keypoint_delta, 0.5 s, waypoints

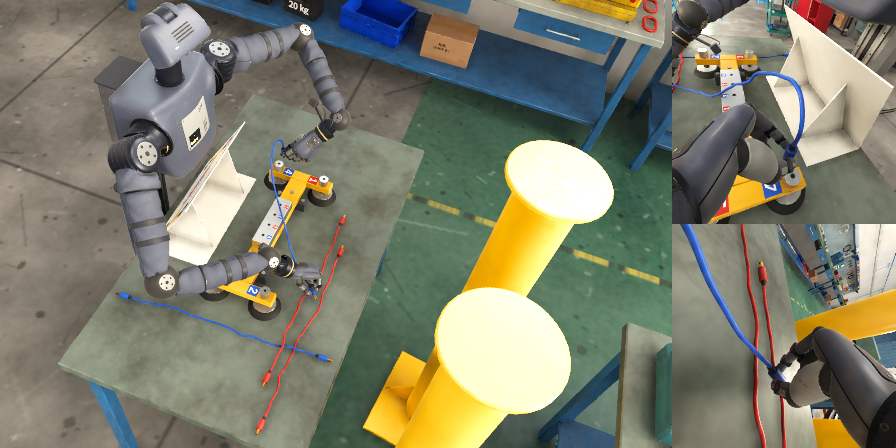R 101 1623 1028, 30 91 -28, 85 -12 51, 2, tips 16 34 124, 18 59 126, 7 45 63, -10 43 56, -22 42 51. L -16 1484 1486, -64 70 30, 37 -5 93, 4, tips 13 -32 124, 16 -58 125, 7 -45 63, -10 -43 56, -22 -42 51. Base. Camera 2478, 8 78 62, 99 -11 0

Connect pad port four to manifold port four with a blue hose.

R503394482465519571459520564t503514495i499487495m500500500r500500500l501499501 L498508503498499497501498506t501489497i501511497m500500500r500500500l501500501 B500500500
